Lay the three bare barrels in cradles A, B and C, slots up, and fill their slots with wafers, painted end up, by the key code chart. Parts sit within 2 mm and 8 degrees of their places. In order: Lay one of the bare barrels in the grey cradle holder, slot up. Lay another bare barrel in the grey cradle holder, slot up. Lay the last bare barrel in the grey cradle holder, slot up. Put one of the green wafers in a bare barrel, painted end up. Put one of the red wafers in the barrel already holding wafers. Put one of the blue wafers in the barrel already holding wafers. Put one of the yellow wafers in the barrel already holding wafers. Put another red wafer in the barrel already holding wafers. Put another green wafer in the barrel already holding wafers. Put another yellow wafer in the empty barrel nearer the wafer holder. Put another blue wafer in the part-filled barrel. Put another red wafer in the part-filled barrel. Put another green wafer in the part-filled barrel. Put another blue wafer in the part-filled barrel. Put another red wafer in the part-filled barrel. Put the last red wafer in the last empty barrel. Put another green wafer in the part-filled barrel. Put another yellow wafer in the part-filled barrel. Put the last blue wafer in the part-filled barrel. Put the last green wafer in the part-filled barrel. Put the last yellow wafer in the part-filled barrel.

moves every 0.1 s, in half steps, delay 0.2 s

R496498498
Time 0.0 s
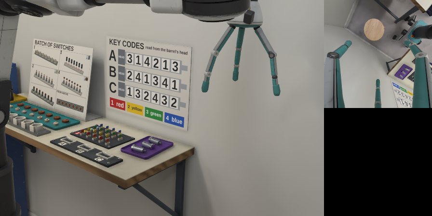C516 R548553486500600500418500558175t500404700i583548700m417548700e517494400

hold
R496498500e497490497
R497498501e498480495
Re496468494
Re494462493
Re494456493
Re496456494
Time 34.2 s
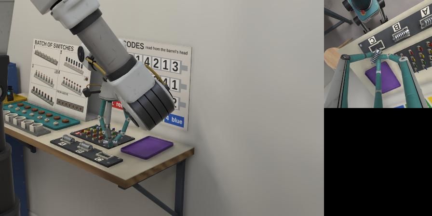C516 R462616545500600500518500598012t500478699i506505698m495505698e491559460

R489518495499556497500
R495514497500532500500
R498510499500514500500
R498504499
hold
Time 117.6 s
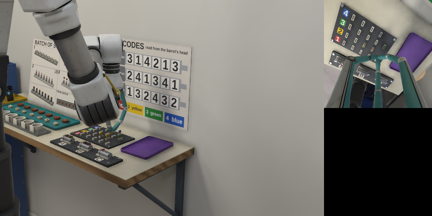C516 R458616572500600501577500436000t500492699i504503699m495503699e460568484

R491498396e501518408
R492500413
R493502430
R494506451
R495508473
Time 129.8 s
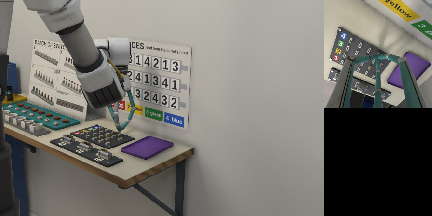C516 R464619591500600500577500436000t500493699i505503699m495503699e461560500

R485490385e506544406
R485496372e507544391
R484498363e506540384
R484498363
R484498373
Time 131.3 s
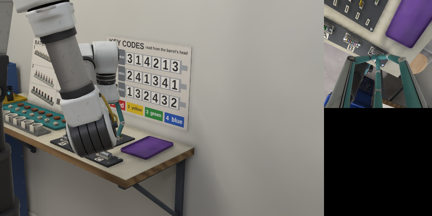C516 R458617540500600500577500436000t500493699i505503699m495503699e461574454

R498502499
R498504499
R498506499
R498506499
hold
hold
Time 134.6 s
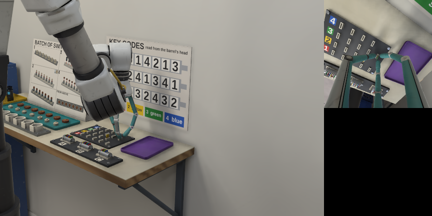C516 R465623580500600500577500436016t500486699i512507699m488508700e463565490

Rt500502500i498499500m502498500
Rt500504500i497498500m504497500
Ri497498500m504497500
Rt500504500i497498500m504497500
Rt500504500i497498500m504498500
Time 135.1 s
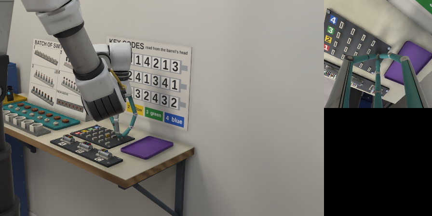C516 R465623580500600500577500436011t500488699i510506699m490506700e463565490

Rt500504500i497498500m504498500
Rt500499500i496498500m505497500
Rt500503499i497498499m504497498
Rt500507497i493495496m507495496
Ri493496496m508495495
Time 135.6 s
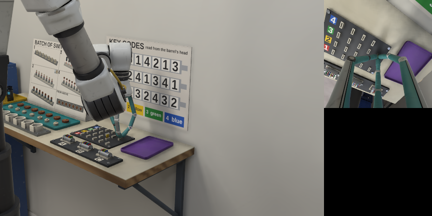C516 R465623580500600500577500436002t500490700i506504700m495503700e463565490

Rt500507498i492496497m508495496
R498492499
R498482499
R496468494
R495460482
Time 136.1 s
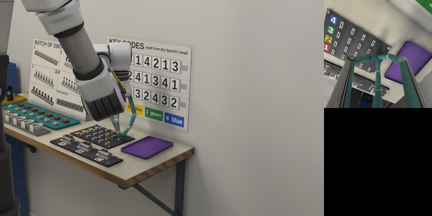C516 R465623580500600500577500436000t500492699i505503699m496503699e463565490

R492464456
R489472433
R485484409
R483492395e502530410
R482498388e502528402
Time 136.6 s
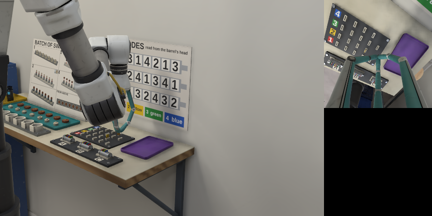C516 R464616572500600500577500436000t500492699i505503699m496503699e463567485

R482498388e502524402
R482500397e496518408
R485500409e497512417
R487502428498502499500e496508432
R490504445
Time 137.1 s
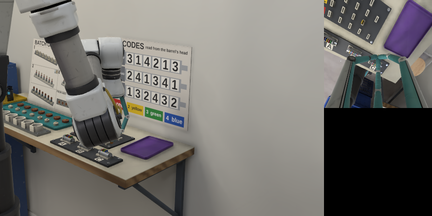C516 R461616549500600501577500436000t500492699i505503699m496503699e463573465

R492508465
R495510482
hold
hold
hold
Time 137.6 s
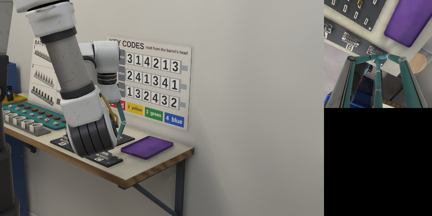C516 R460617540500600500577500436000t500492699i505503699m496503699e462574454

hold
R496502498
R498506499
R498508499
R498506499
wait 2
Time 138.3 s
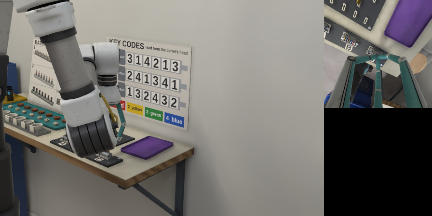C516 R460618540500600500577500436000t500492699i505503699m496503699e462574453

hold
R498500499t500505499i495497498m506496498
Rt500502499i498499499m502499499
R497502501t500499500i501500500m499500500
R497500501t500499500i501501500m499500500
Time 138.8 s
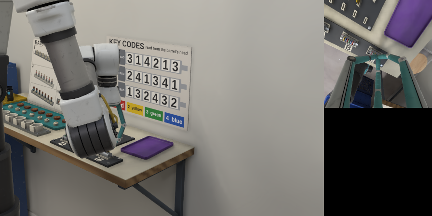C516 R460619539500600500577500436000t500492699i505503699m496503699e462574453

R497496501t500498500i502501500m498501500
R497490501t500498500i502501500
R494486513t500495500i504502500m494503500
R494484528t500496500i504502500m494503500
R490488550
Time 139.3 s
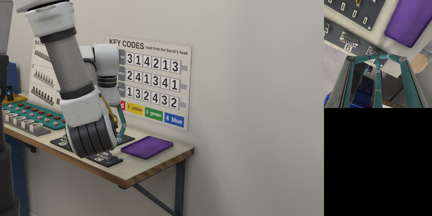C516 R460619540500600500577500436004t500490699i507505699m494504699e462574453

R488492569
R483496589i501500500e498490585
R482496604
R481498612
R481498612
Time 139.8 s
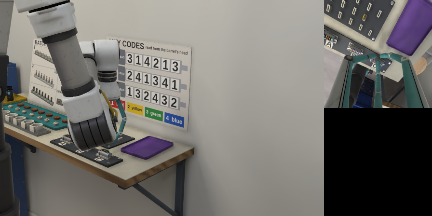C516 R458617551500600500577500436015t500486699i512507699m488507699e460573465

R481502603
R485506590
R489518567
R491526542502498501500e502486529
R495528520
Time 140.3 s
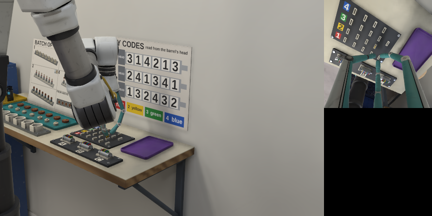C516 R455618572500600499577499436015t500486699i512507699m488507699e457568486

R497520505
R498512499
hold
hold
hold
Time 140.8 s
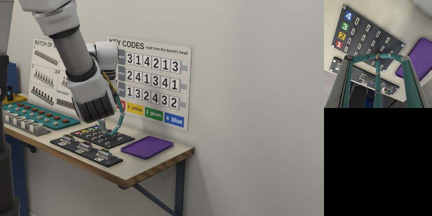C516 R454623580500600500577500436015t500486699i512507699m488507699e457567490

Rt500502500i498499500m502499500
Rt500505500i497498500m504497500
Ri497498500
Rt500505500i497498500m504497500
Rt500505500i497498500m504498500
Rt500505500i497498500m504498500
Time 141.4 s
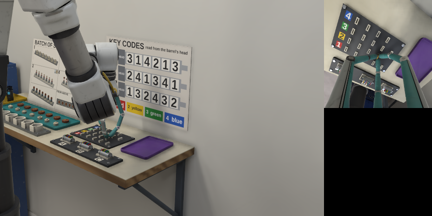C516 R454623579500600500577500436008t500490699i510505699m491505699e457567490

Rt500501500i499500500m501499500
Rt500505498i495497498m505496497
Rt500507497i493495497m508494496
R498490499t500507497
R498482499t500508497i494495497m507494497
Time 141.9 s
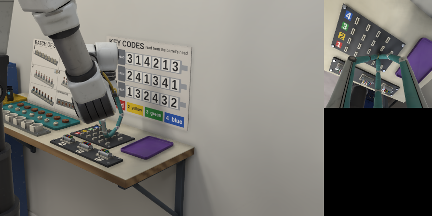C516 R454623579500600500577500436002t500493700i507505699m494504700e457567490

R499468493
R499462482i495495498
R504464458
R508472431
R513484407e517524422
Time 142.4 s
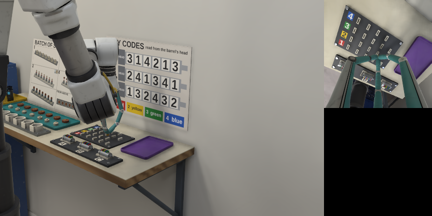C516 R454618578500600500577500436000t500494699i505504699m495504699e457567489

R515492392i495494498m507493497e519524407
R516498389e518522400
R515498388498502499500e514520398
R513498396
R512498408
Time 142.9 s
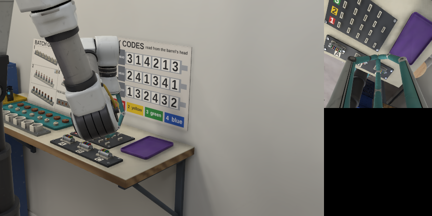C516 R457616557500600501577501436000t500493699i505504699m495504699e460572473

R510502425
R506506443
R503510466i496494497m506493497
R499510482
hold
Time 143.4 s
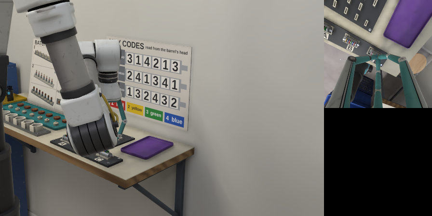C516 R460616541500600500577500436000t500493699i505504699m495504699e462574455

hold
R497500501
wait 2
R497500501
R497504501
R497506501i497495498m505492497
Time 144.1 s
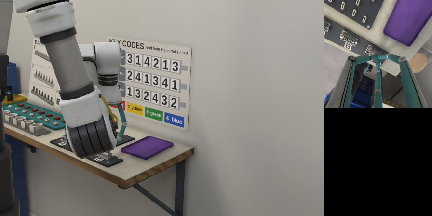C516 R460618538500600500577500436000t500493699i505503698m495503699e462574452

R496506498
hold
hold
hold
R497500501t500506498i498496499m504494498
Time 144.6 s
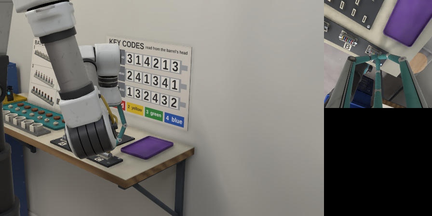C516 R460619538500600500577500436000t500493699i505503698m495503699e461574452

Rt500502499i499499499m501498499
R497502501t500499500i501500500m499500500
R498500499t500499500i501501500m499501500
R498496499t500499500i502501500m498501500
R498490499t500498500i503501500m498501500
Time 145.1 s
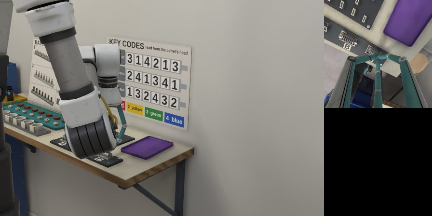C516 R460619539500600500577500436001t500492700i506504698m495503699e461574452

R496478500t500494500i505503500m495503500e508496502
R491468500t500489500i510506501m490505500e519494507
R478458501t500486500i514508501m486508500e558480509
R461454499t500487500i513507501m487507501e585468515
R439454498m492505500e592462525
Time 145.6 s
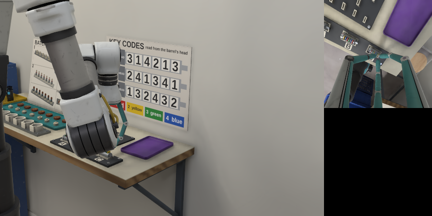C516 R460617539500600500577500436012t500487700i510506699m490506699e462574453

R420460496t500496500e574464535
R416472496e549474536
R422482497e529482533
R439490498e513492524
R454494499e506496516
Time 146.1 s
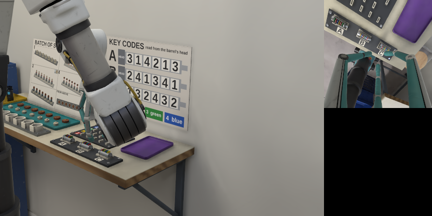C516 R448608538501600500577499436045t500471700i525514700m475514699e478567459

R472498498
hold
hold
hold
hold
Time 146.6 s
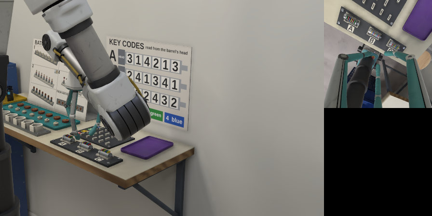C516 R439607538500600500577500436045t500471700i525514700m475514699e479566463

hold
hold
hold
hold
hold
